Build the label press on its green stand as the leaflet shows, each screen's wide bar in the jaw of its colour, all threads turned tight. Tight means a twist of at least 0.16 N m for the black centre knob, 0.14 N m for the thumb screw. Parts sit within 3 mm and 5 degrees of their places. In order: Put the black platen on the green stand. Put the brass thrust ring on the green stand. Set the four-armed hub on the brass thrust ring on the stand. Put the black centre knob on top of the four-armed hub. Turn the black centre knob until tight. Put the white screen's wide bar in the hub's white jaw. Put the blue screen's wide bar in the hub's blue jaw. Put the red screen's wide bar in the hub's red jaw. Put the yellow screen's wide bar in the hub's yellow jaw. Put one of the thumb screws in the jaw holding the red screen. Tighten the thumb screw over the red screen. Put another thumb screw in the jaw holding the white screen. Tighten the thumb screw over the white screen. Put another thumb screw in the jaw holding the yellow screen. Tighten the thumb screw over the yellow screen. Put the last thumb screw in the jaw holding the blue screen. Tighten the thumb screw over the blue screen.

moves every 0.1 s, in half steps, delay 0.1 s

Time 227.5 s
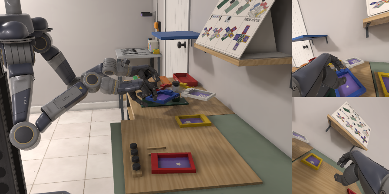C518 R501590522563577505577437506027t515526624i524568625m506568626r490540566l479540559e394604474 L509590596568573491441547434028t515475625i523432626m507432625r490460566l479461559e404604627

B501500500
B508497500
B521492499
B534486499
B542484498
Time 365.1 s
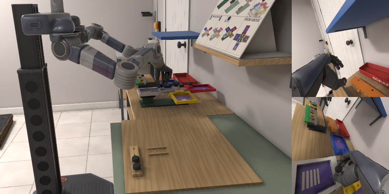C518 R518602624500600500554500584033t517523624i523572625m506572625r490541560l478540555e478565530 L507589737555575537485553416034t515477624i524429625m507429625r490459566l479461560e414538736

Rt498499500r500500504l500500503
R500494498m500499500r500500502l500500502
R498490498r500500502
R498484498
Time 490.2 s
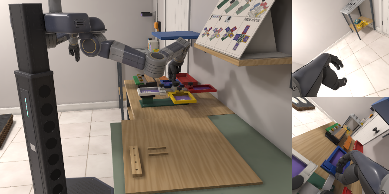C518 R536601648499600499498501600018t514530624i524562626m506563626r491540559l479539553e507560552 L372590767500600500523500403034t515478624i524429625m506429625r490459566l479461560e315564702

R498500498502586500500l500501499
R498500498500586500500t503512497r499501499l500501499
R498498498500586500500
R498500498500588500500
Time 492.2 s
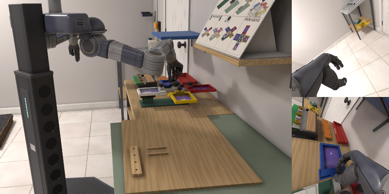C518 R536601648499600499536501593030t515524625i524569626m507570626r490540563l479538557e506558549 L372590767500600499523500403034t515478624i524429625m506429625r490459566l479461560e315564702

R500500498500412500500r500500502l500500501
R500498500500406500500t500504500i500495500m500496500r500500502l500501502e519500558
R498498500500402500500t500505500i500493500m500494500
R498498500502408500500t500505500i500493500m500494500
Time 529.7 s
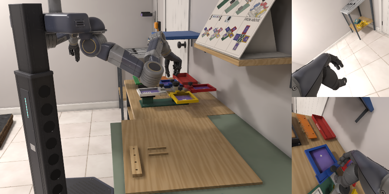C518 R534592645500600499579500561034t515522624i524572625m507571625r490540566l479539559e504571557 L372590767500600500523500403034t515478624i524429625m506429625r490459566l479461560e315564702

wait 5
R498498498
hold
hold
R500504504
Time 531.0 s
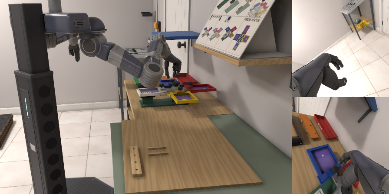C518 R535596648500600499579500562034t515522624i524572625m507571625r490540566l479539559e503574559 L372590767500600499523500403034t515478624i524429625m506429625r490459566l479461560e315564702

R500530502t500504500i500496500m500496500
R500520498t500505500i500495500m500495500
R500510498t500505500i500495500m500495500
R500504498t500504500i500495500m500495500
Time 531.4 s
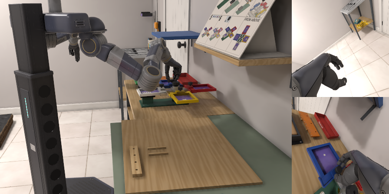C518 R535601648500600500579500562025t515526624i524567625m506567625r490540566l479539559e502576559 L372590767500600499523500403034t515478624i524429625m506429625r490459566l479461560e315564702

Rt500504500i500495500m500495500
Rt500504500i500495500m500495500
Rt499500500i500499500m500499500
Rt500508498i499497499m500497498r500500499l500500499
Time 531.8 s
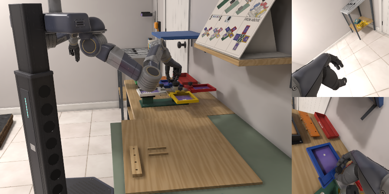C518 R535601648500600500579500562020t515528625i524563626m507563626r490540566l479539559e502577559 L372590767500600499523500403034t515478624i524429625m506429625r490459566l479461560e315564702

Rt501516495i499494498m499494497r500500497l500500497
Rt502521493i498491497m499491496
Rr500500497
R502498498500502500500i498490497m500490496r500500497l501501498
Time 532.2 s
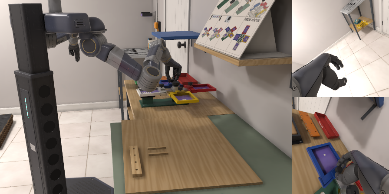C518 R535602648500600500579500562018t515530624i524563625m506563625r490540563l479539557e502577558 L372590767500600499523500403034t515478624i524429625m506429625r490459566l479461560e315564702

R502498498500504500500l501501498
R502498498500504500500r500500497l501501498
R502498498l500500498
R502498498500502500500r500501497l500500498
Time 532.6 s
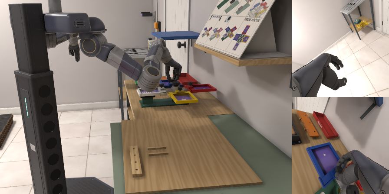C518 R535601648500600500580500560018t515530624i523563625m506563625r490540560l479540554e502577559 L372590767500600499523500403034t515478624i524429625m506429625r490459566l479461560e315564702

hold
Rl500501498
Rr499501498
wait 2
Rr500502499l500501499
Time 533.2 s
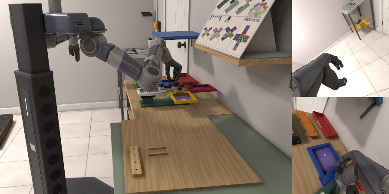C518 R535601648500600500580500559018t515530624i524563625m507563625r490543556l478542551e502576559 L372590767500600499523500403034t515478624i524429625m506429625r490459566l479461560e315564702

Rt502514496i499492498m500493498r500501500
Rt500505499i500497499m500498499l501500500
Rt500499500i500501500m500501500r500499500l500499501
Rt500498500i500502500m500502500r500499500
Rt500497500i499503500m500503500
Rt500496500i500504500m500504500
Rt500495500i500506500m500506500r500499504l500500502
Rl501499503
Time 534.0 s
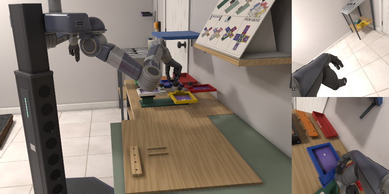C518 R535601648500600500580500559027t515526624i524567626m506568625r490541556l478541552e502576559 L372590767500600499523500403034t515478624i524429625m506429625r490459566l479461560e315564702

Rr500499507
Rl501498503
Rr500500504l501498503
Rr500500502
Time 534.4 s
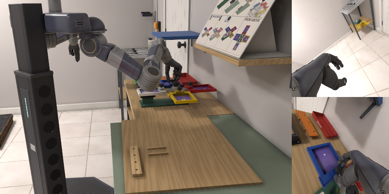C518 R535601648500600499580500559033t515523624i524571626m507571625r490540564l479539556e502576559 L372590767500600499523500403034t515478624i524429625m506429625r490459566l479461560e315564702

Rr500500502l500500502
R500496498
R500492498l500500501
R498482498l500500501e508486501
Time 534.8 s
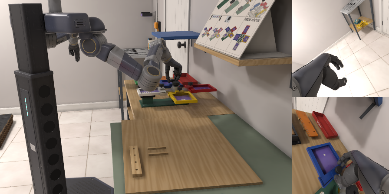C518 R536601648500600500580500559034t515523624i524571626m507571625r490540566l479538558e502576559 L372590767500600499523500403034t515478624i524429625m506429625r490459566l479461560e315564702

R498472498e512482503
R500462498l500501501e513480506
R500456500e515476508
R500456498e513476508
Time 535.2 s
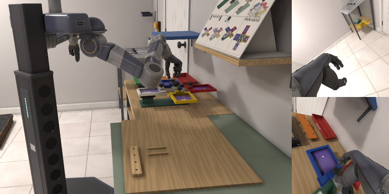C518 R535593648500600500580500559034t515523624i524571626m507571625r490540566l478539559e505571560 L372590767500600499523500403034t515478624i524429625m506429625r490459566l479461560e315564702

R498462498e511480507
R498476498
R500488498
hold
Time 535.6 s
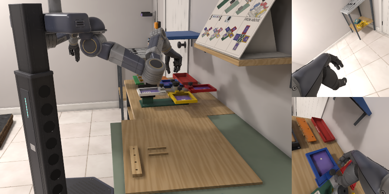C518 R535588649500600500580500559034t515523624i524571626m507571625r490540566l478539559e506568561 L372590767500600499523500403034t515478624i524429625m506429625r490459566l479461560e315564702

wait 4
L498498498
hold
hold
hold
Rt500499500i500502500m500499500
Rt500492502i499510502m499490494
Rt500480502i496522502m498476477
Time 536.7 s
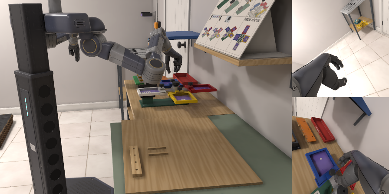C518 R535588648500600500580500559036t515521625i524575626m506568624r490540566l478539559e506568561 L372590767500600499523500403034t515478624i524429625m506429625r490459566l479461560e315564702

Rt500471499i495529498m499476462
Rt500474497i494523496m498486463
Rm500494476
Ri496505498m501498490
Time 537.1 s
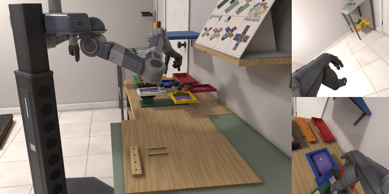C518 R535588648500600500580500559070t515490624i517605624m505545581r490540566l478539559e506568561 L372590767500600499523500403034t515478624i524429625m506429625r490459566l479461560e315564702

Rm501499493
hold
R503498494500502500500
R508498487500506500500
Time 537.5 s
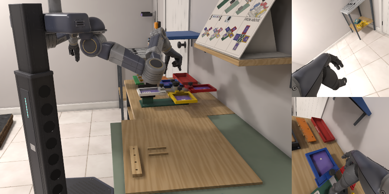C518 R536588648500600499581500559071t515488623i515606624m506544575r490540566l478539559e506568561 L372590767500600499523500403034t515478624i524429625m506429625r490459566l479461560e315564702

R519498475502512500500t500507501i499486502
R532498462502518500500t500511501i499482502
R542498451500524500500t500515501i500484501
R552500443500530500500t500512500i500489500e495496478
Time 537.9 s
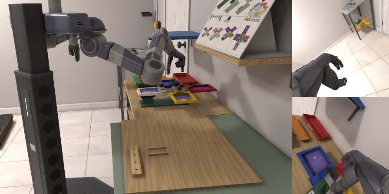C518 R542587641500600500588500548052t515499624i515589626m506544574r490540566l478539559e505569557 L372590767500600499523500403034t515478624i524429625m506429625r490459566l479461560e315564702

R553508441500532500500t500512500i500489500e493498477
R553520439500532500500t500513500i500489500e489506477
R548526444500530500500t500512500i500495500e490508483
R542530451500528500500t500510500i500495500
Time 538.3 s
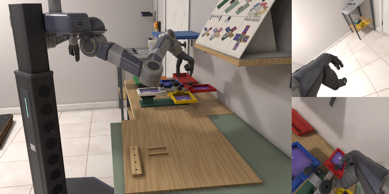C518 R554591629500600500596500526031t515514625i515577626m506544574r490540566l478539559e503570553 L372590767500600500523500403034t515478624i524429625m506429625r490459566l479461560e315564702

R532526462500522500500t500502499i500494499
R521518475500514498500t500499500i500497500
R510510487500508498500t500502500i500496500
Rt501511499i501490499m500500498r500500498l501500498
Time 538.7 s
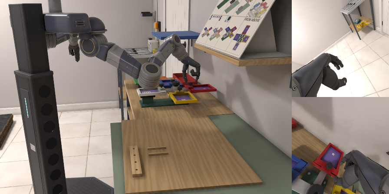C518 R559596623500600500599500514026t515517624i515573625m506543574r490540566l478539559e501572551 L372590767500600499523500403034t515478624i524429625m506429625r490459566l479461560e315564702

Rt500502500i500498500m500501500r500501500l501500500
Rt500499500i500503500m500500501r500500501
Rm500500501r500500501l500500501
R500498498
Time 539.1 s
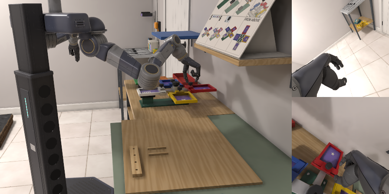C518 R559596623500600500599500514022t515520624i515572625m506544574r490540566l479539559e501572551 L372590767500600500523500403034t515478624i524429625m506429625r490459566l479461560e315564702

R500500498
R500504498
R498512498
R498522498
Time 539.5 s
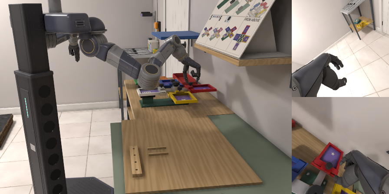C518 R559597623500600500599500514023t515520624i515573625m506544574r490540566l479539559e501573551 L372590767500600499523500403034t515478624i524429625m506429625r490459566l479461560e315564702

R500532498
R500536498
R500536498
R498530498e494510499
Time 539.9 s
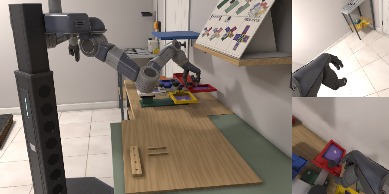C518 R559605623500600500599500514023t515520624i515573625m506544574r490540566l479539559e499577551 L372590767500600499523500403034t515478624i524429625m506429625r490459566l479461560e315564702

R498524498t500504500i500496500e496504498
R498514500t500505500
R500508500t500505500i500495500
Rt500504500i500495500
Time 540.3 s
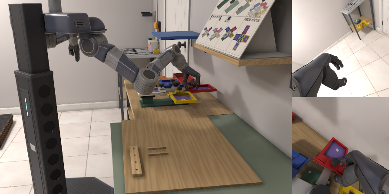C518 R559608623500600500599500514017t515524624i515570625m506543574r490540566l479539559e498578551 L372590767500600500523500403034t515478624i524429625m506429625r490459566l479461560e315564702

R498500498t500503500i500495500
Rt500499500i500499500
Rt500505499i500494498m500500499r500500499l500500499
Rt501512497i501488496m500500497r500500497l500500498
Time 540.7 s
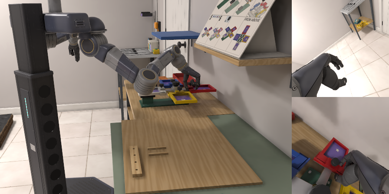C518 R559608623500600500599500514015t515525624i515568625m506543574r490540566l479539559e498578551 L372590767500600499523500403034t515478624i524429625m506429625r490459566l479461560e315564702

Rt502519495i503481494l501500497
Ri503484495m500500497r500500497
Rt502518495i503484495m500500497r500500497l501501498
Ri502484495m500500497r500500497l500500498
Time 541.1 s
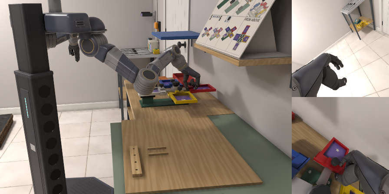C518 R559609623500600500599500514011t516528624i516564624m506544570r490540562l479539556e498578551 L372590767500600499523500403034t515478624i524429625m506429625r490459566l479461560e315564702

Rm500500497r500500497l500500498
Rm500500497r500500497l500500498
Rm500500497l500501498
Rm500500497r500501498l500501498
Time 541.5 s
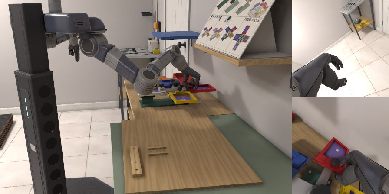C518 R559608623500600500599500514011t515528624i516564624m506544566r490540559l479540553e498578551 L372590767500600499523500403034t515478624i524429625m506429625r490459566l479461560e315564702

Rm500500497r500501498l500501498
Rm500501498
Rr499501499l500501499
Rm500501499r499501499l500501499
Rr499501499
Rr500502499
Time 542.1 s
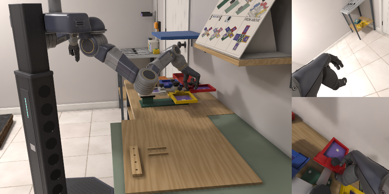C518 R559608623500600500599500514012t516528624i516564624m506545563r490543556l478542551e498578551 L372590767500600499523500403034t515478624i524429625m506429625r490459566l479461560e315564702

hold
hold
hold
hold
Rt502518494
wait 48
